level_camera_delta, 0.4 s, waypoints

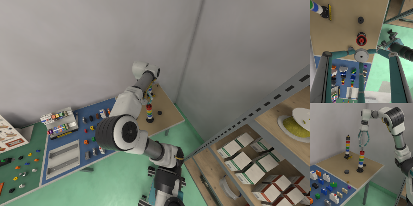R -79 624 478, -1 100 0, 7 0 -100, 45, tips 0 -28 198, 25 14 199, -26 14 199. Base. Head -74 53. Camera 948, 0 80 60, 100 0 0

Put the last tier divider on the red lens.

R531501521499499500485t500509498i487493497m513493496 B500500500
